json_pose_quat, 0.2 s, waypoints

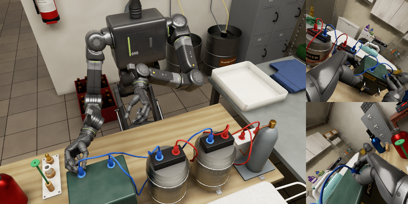R 603 -411 266, 98 10 -15, 11 -99 8, 9, tips 16 37 123, 26 61 126, 8 61 126, -10 43 56, -22 42 51. L 487 -182 323, 47 -76 -45, -85 -53 0, 29, tips 15 -25 124, 24 -69 125, 6 -69 125, -10 -40 66, -22 -39 59. Base. Camera 1150 -303 1002, -71 23 -67, 34 94 -3
{"right": {"position": [0.603, -0.411, 0.266], "rotation": [0.007, -0.756, -0.069, -0.650], "gripper": 0.009, "thumb": [0.016, 0.037, 0.123], "index": [0.026, 0.061, 0.126], "middle": [0.008, 0.061, 0.126], "ring": [-0.010, 0.043, 0.056], "little": [-0.022, 0.042, 0.051]}, "left": {"position": [0.487, -0.182, 0.323], "rotation": [0.255, 0.743, -0.414, 0.460], "gripper": 0.029, "thumb": [0.015, -0.025, 0.124], "index": [0.024, -0.069, 0.125], "middle": [0.006, -0.069, 0.125], "ring": [-0.010, -0.040, 0.066], "little": [-0.022, -0.039, 0.059]}, "base": [0.000, 0.000, 0.000]}

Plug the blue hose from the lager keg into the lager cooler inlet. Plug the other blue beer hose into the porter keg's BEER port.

{"right": {"position": [0.604, -0.408, 0.249], "rotation": [0.014, -0.767, -0.066, -0.638], "gripper": 0.000, "thumb": [0.022, 0.080, 0.096], "index": [0.019, 0.036, 0.114], "middle": [0.004, 0.035, 0.111], "little": [-0.021, 0.042, 0.051]}, "left": {"position": [0.489, -0.182, 0.322], "rotation": [0.256, 0.744, -0.413, 0.459], "thumb": [0.015, -0.024, 0.124], "middle": [0.006, -0.070, 0.125], "little": [-0.021, -0.040, 0.059]}}
